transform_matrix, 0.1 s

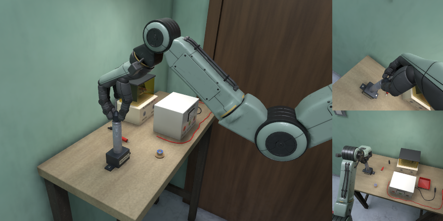R 766 115 174, 0 -1 -100, 100 9 0, 12, tips 21 40 149, 31 71 151, 8 70 150, -13 51 68. Camera 359 542 484, 44 -77 -45, -85 -52 6
matrix: -0.094 0.996 0.000 0.766 0.996 0.094 -0.006 0.115 -0.006 0.000 -1.000 0.174; gripper: 0.012; thumb: 0.021 0.040 0.149; index: 0.031 0.071 0.151; middle: 0.008 0.070 0.150; ring: -0.013 0.051 0.068

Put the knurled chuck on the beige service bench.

matrix: -0.433 0.902 -0.002 0.767 0.902 0.433 -0.001 0.114 0.000 -0.002 -1.000 0.176; gripper: 0.000; thumb: 0.021 0.055 0.144; index: 0.029 0.061 0.147; middle: 0.008 0.064 0.147
